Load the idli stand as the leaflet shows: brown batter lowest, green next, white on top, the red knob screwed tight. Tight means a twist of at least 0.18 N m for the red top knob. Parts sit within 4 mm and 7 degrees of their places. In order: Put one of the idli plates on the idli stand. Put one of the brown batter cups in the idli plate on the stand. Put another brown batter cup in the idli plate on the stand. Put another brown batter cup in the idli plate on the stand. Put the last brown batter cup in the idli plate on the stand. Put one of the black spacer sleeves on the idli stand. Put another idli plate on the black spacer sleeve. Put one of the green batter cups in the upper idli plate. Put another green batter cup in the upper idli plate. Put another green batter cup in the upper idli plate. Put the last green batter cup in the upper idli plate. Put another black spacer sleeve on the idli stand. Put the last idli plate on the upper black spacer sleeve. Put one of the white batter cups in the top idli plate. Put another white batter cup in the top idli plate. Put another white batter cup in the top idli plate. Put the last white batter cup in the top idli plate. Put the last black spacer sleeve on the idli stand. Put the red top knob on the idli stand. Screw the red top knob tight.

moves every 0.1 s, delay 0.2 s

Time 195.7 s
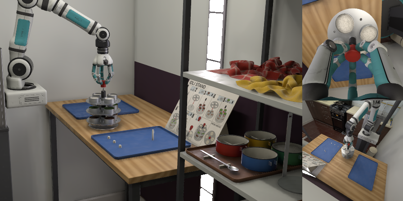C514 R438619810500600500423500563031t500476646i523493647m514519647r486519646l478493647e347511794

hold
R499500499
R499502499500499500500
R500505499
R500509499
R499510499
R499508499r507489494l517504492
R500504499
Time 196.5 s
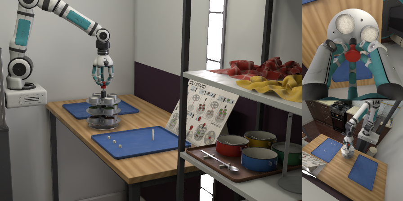C514 R438622810500600500422500563031t500476646i523493647m514519647r486519646l478493647e349512794

hold
hold
R500500499500522500500t500511495i485505493m490486492r508488493l518504491
R500500499500545500500m490485492
R500500499500554500500i484505492
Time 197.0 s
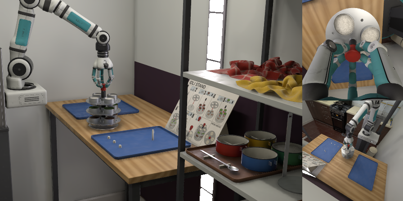C514 R438623810500600500424500565031t500477646i523493647m514519647r486519646l478493647e350512794

R500500499501554500500
R500500498501554500500
R500500499500554500500
R500500499500554500500
R500500499500554500500
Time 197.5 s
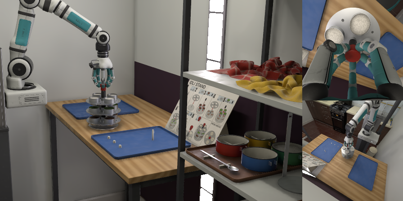C514 R438624810500600500512500599031t500477646i523493647m515519647r486519646l478493647e350512794

R500500499500554500500
R500500499500554500500
R500500499501554500500
R500500499501554500500
R500500499500554500500
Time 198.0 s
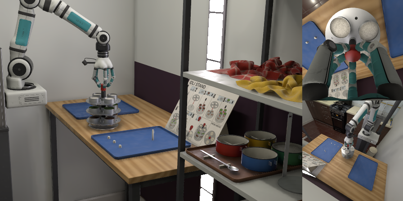C514 R438624810500600500590500544031t500476646i523493647m514519647r486519646l478493647e350512794

R500500499500554500500
R500500499500554500500
R500500499500554499500
R500500499500554499500
R500500499500554500500
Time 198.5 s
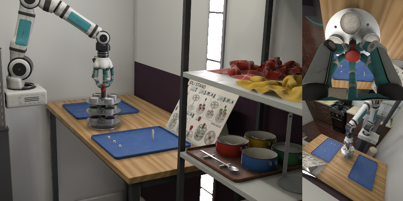C514 R438624810500600500585500448031t500476646i523493647m514519647r486519646l478492647e350512794

R500500499501554500500
R500500499500554500500
R500500499500554500500
R500500499500554500500
R500500499500554499500
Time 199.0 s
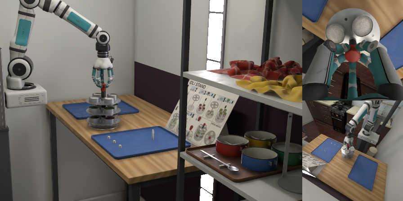C514 R438624810500600500503500400031t500476646i523493647m514519647r486519646l478492647e350512794

R500500499500554500500
R500500499500554500500
R500500498500551500500t500509496i488505495m492489494r506491495l514504494
R500500498500532500500t500503498i496502498m497496498r502497498l505501498
R500500499500512500500t500499500i501500500m501500500r500501500l500500499
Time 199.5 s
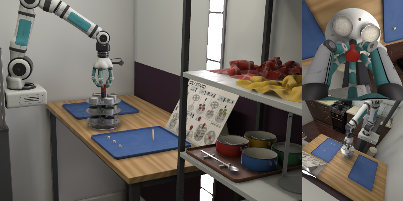C514 R438624810500600500418500443031t500476646i523493647m514519647r486519646l478493647e350512794

Rm501500500l500500499
Rt500499500m501500500r500501500l500499500
R500501498500500500500t500499500i501500500m500501500l500499500
Rt500497500i503499500m502502500r498502500l498499500
R500500499t500496500i505498500m503505499r497504500l494498499
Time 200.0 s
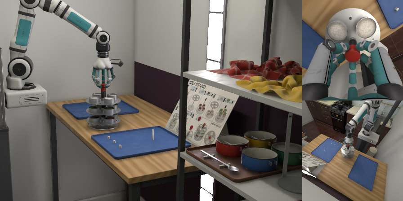C514 R438624810500600500408500460036t500474647i524492647m515521648r485521646l476492648e350512794

R500499499500486500500i503499500m502503499r497504500
R499499499500465500500r498502500l497499499
R499499499500451500500r500500501
R499500499500447500500r501499500l501501500
R500500499500447500500
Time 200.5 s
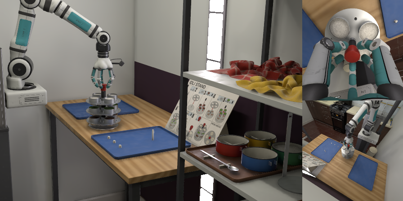C514 R438624809500600500433499426044t500470647i528491647m518524647r482525647l471490646e350512794

R500499499500447500500
R499499499500447500500
R499499499500447500500
R499499500500446500500
R500499500500446500500
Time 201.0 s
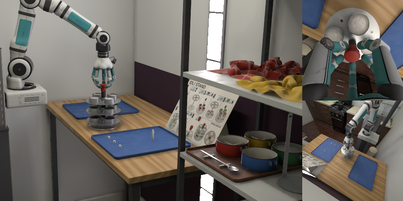C514 R438624809500600499525499403043t500470647i528491647m518524647r483524647l472491646e350512794

R500500499500447500500
R500500498500447500500
R499499499500447500500
R499499499500447500500
R499499499500447500500
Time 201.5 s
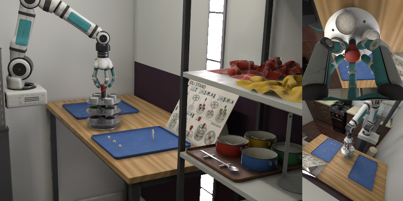C514 R438624810500600500595499468043t500470647i528491647m518524647r483524647l472491646e350512794

R499500499500447500500
R500500499500446500500
R500499499500446500500
R499499499499447500500
R499499500499447500500
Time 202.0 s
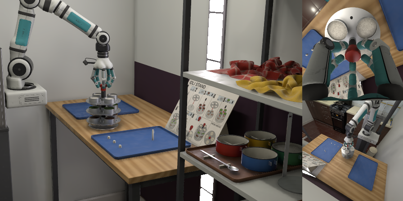C514 R438624809500600500579500561043t500470647i528491647m518524647r483524647l472491646e350512794

R499500500500447500500
R500500499500447500500
R500499499500447500500
R499499499500446500500
R499499499500446500500
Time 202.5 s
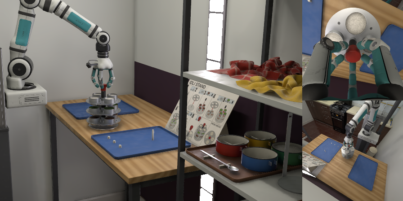C514 R438624810500600500493500600043t500470647i528491647m518524647r483524647l472491646e350512794

R499499499500447500500
R500499499500447500500
R500500499500447500500t500503500i496501500m498498500r502498500l502500500
R499500499500447500500t500505500i494502500m497496500r503496500l505501500
R499499499500453499500t500505500m497496500
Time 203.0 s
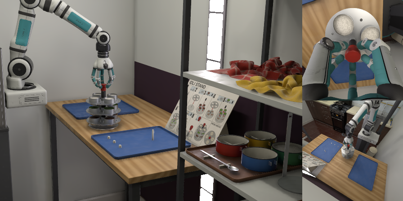C514 R438624810500600500413500549042t500471647i527491647m517524647r483523647l472491646e350512794

R499499499500472499500t500505500i494502499m497495500r503496500l505501500
Rt500505500i498500499m498498500r500499500l505502500
Rt500503499i495501498m498496498r503497498l503502499
Rt500506496i489503495m494491495r507492495l509503495
R499500499500507500500t500510494i483505492m491487492r510487492l514505492
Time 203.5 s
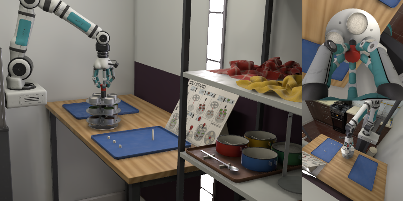C514 R438624810500600500400500507034t500476647i523493647m515521647r484521647l476492647e350512794

R500500499500526500500t500511494i483505491m491487492r510487492l515505492
R500499499500544500500t500510495
R500499499501552500500i484505492l514504493
R500499499501554500500
R500499499500554500500m490488493
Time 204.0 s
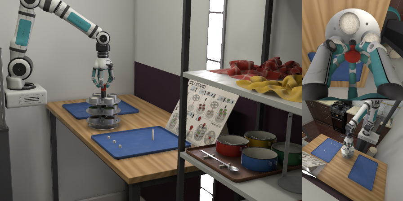C514 R438624809500600500418500558032t500477646i522493647m515519646r486520646l477493646e350512794

R500499500500553500500
R500499499500553500500
R500499499500553500500
R500499499500554500500
R500499499500554500500
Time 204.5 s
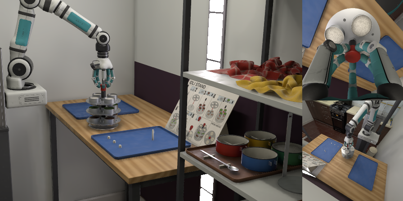C514 R437624810500600500503500600032t500477646i522493647m514519647r486520646l477493646e350512794

R501499499500553500500i485506492l514503493
R501499499500553499500
R501499499500553499500
R501499499501553500500
R501499499501554500500
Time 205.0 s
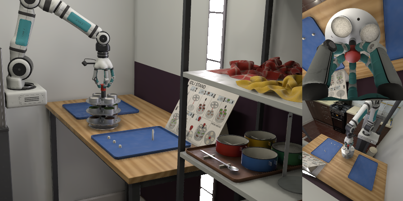C514 R437624810500600500585500553032t500477646i522493647m514519647r486520646l477492646e350512794

R500499498500554500500
R500499498500553500500
R500499498500553500500
R500499498500554500500
R500499498500554500500i485507492r508488494
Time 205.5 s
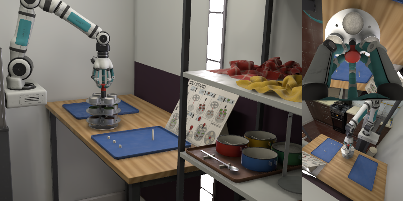C514 R438624810500600500591500458032t500477646i522493647m514519646r486520646l477492646e350512794

R500499498500553500500
R500499498500553500500
R500499498500553500500
R500499498500553500500
R500499498500554500500
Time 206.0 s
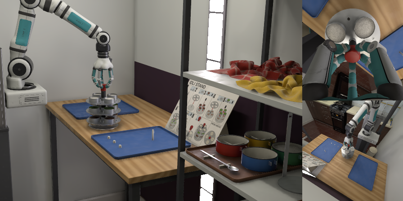C514 R438624810500600500515500401032t500477646i522493647m514519646r485519646l477492646e350512794

R499499498500554500500
R499499499500553500500
R499499499500553500500
R499499499500552500500t500508496i487505493m492490494r508490494l512504494
R499499499500536500500t500504499i494502498m496496498r503496498l505502498
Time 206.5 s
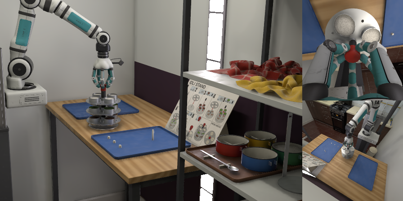C514 R438624810500600500426500433032t500477646i522493647m514519646r485519646l477492646e350512794

R500499499500515500500t500499500i501500500m500501500r499500500l500499500
hold
Rm500500499r499500500l500499500
R499500499500500500500t500499500i501500500m500500499r500500499l499500500
Rt500498500i502499500m501501500r499502500l498499500
Rt500496500i504499500m502503500r498503500l497499500
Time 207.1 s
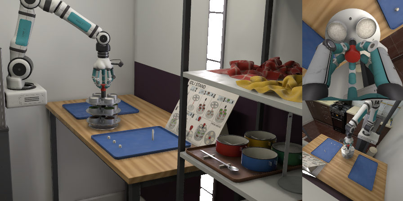C514 R438624810500600500408500460036t500474646i524493647m515521646r484521647l475491647e350512794

R500499499500490500500i503499499m502502500l497499499
R500499499500469500500i503499500m502502500r499501500l499500500
R499499499500453500500l499500500
R499499499500448500500i501499500r501500500
R499499499500447500500
R500500499500447500500
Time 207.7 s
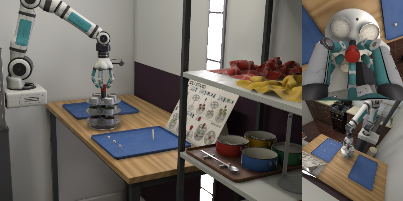C514 R438624810500600500438500422043t500471646i528491647m517524647r482523647l472491646e350512794

R500500499500447500500
R499499499500447500500
R499499499500446500500
R499499499500446500500
R500500499500447500500
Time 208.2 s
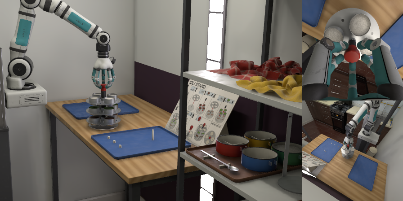C514 R438624810500600499531499405043t500471646i528491647m517524647r483524647l472491646e350512794

R500499499500447500500
R499499499500447500500
R499499499500447500500
R499500499500447500500
R500500499500446500500
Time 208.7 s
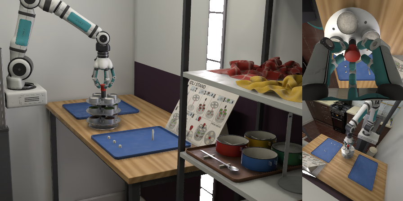C514 R438624809500600500596500473043t500471646i528491647m517524647r483524647l472491646e350512794

R500499500500446500500
R500499500500447500500
R499499499500447500500
R499500499499447500500
R499500499499447500500
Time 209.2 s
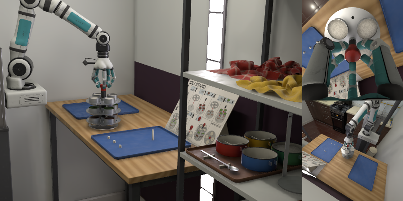C514 R438624810500600500575500566043t500471646i528491647m517524647r483524647l472491646e350512794

R499499499500446500500
R500499499500446500500
R500499499500447500500
R499500499500447500500
R499499499500447500500
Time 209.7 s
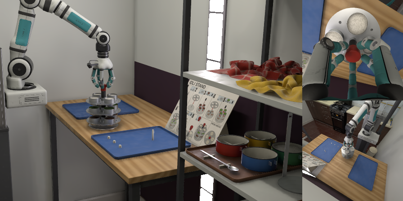C514 R438624810500600500486500599043t500471646i528491647m517524647r483524647l472491646e350512794

R499499499500447500500
R500499499500447500500t500502500i498501500m499498500r501498500l502501500
R500500499500447500500t500505500i495502500m497496500r503496500l504502500
R499500499500450500500r503496500l504502500
R499499499500468500500t500505500i495502500m497496500r503496500l505502500
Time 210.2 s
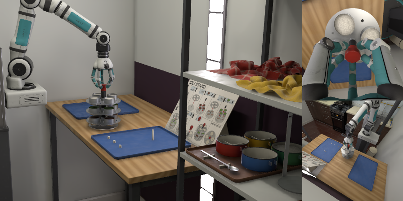C514 R438624809500600500410500544041t500472646i527491647m517523647r483523647l473491647e350512794

Rt500505500i495501500m500499500r501500499l505501500
Rt500502499i497501499m498497499r503497498l503501499
Rt500505497i492502496m494492496r507492495l508503496
R499500499500503500500t500507496i489503494m492489494r509489494l511504494
R499499499500522499500m493490494
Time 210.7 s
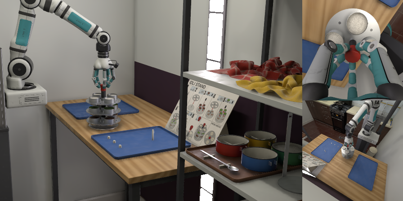C514 R438624810499600500400500507035t500476647i523493647m515521647r484521647l476492647e350512794

R499499499500542499500l510503495
R500499499501551500500i490504495l511503495
R500499499501553500500t500509495i487506493m491489493r508488493l513504493
R500499499500553500500t500510495i486506492m490488492r509486492l514504492
R500499499500553500500
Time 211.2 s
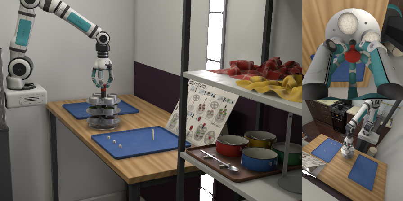C514 R438624810500600500422500563032t500477646i522492647m515520646r486520647l477493646e350512794

R500499499500554500500
R500499499500554500500
R500499499500553500500
R500499499500553500500
R500499499500554500500
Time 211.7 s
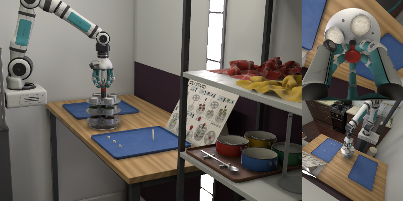C514 R438624810500600500509500600032t500477646i522493646m515519646r486520646l477493646e350512794

R500499499500554500500
R500499499500553499500
R500499499500553499500i486507493m489489493r508486493
R501499499500553500500
R501499499501553500500
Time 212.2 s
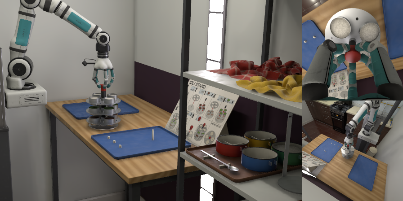C514 R437624810500600500588500547032t500477646i522492646m515519646r486520646l477493646e350512794

R501499498501554500500
R500499498500554500500
R500499498500553500500
R500499498500553500500
R500499498500554500500
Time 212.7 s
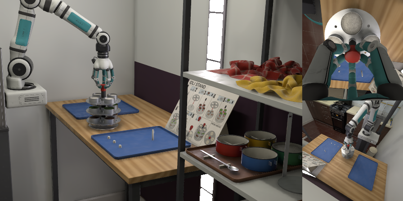C514 R438624810500600500588500453032t500476646i522493646m514519646r485519646l477492646e350512794

R500499498500554500500
R500499498500553500500
R500499498500553500500
R500499498500553500500
R499499498500554500500
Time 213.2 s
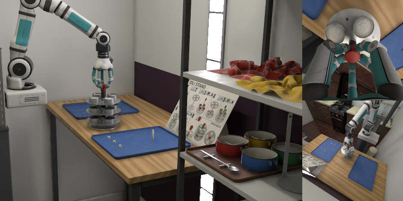C514 R438625810500600500509500400032t500476646i522493646m514519646r485519647l477492646e350512795

R499499499500554500500
R499499499500553500500
R499499499500553500500i487506493m491489493r509488493l514504493
R499499499500540500500t500505498i494503497m496495497r505494497l507502497
R499499499500519500500t500499500i500500501m499500500r500499500l500500501
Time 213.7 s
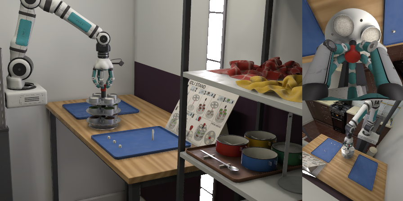C514 R438625810499600500422500437032t500477646i522493646m514520646r485519647l477492646e350512794

Ri501500500m500501500r499500500l499500500
Rt500499500r499500500
Ri501500499m500501499r499501499l499500499
Rt500499499m501501499
R500499499t500497500i503499500m502503500r498503500l497499500
R500499499500494500500t500497500m501502500r499502500
R499499499500474499500i503499500m501501500r499502500l498499500
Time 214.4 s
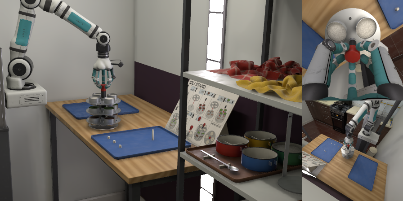C514 R438624810499600500408499460037t500474646i524492646m515522646r483521646l475492646e350512794

R499499499500456499500r500501500
R499499499500448500500m501501500
R500500499500447500500t500499500
R500500499500446500500
R499499499500446500500
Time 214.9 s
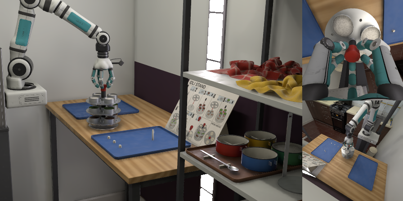C514 R438624810500600500450500413042t500471646i528491646m517524646r482523647l472491646e350512794

R499499499500447500500
R499499499500447500500
R500499499500447500500
R500499499500447500500
R500500499500447500500
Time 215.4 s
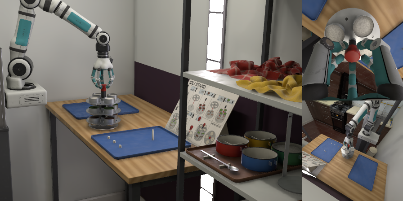C514 R438624810500600500545500411043t500470646i528491646m517524646r482523647l472491646e350512794

R499500499500446500500
R499499499500446500500
R499499499500447500500
R500499499500447500500
R500500499500447500500
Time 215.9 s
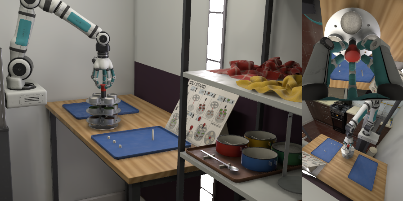C514 R438624809500600500599500489043t500470646i528491646m517524646r482523647l472491646e350512794

R499500500500447500500
R499499500500447500500
R499499499500446500500
R500499499500446499500
R500500499500447499500
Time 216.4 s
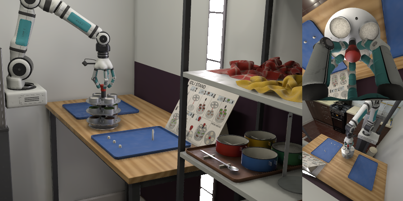C514 R438624810500600500564500577043t500470646i528491646m517524646r482523647l472491646e350512794

R499499499499447500500
R499499499499447500500
R499499499500447500500
R499500499500447500500
R500500499500446500500
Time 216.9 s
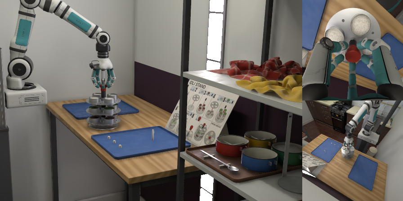C514 R438624810500600500471500596043t500470646i528491646m517524646r482523647l472491646e350512794

R500499499500446500500t500501500i499500500r501499500l500501500
R499499499500447500500t500504500i496501500m498497500r503497500l504502500
R499499499500448500500
R499499499500464500500t500504500i496502500m498497500r503496500l504501500
Rt500504500i496502500m498497500r501500500l504501500
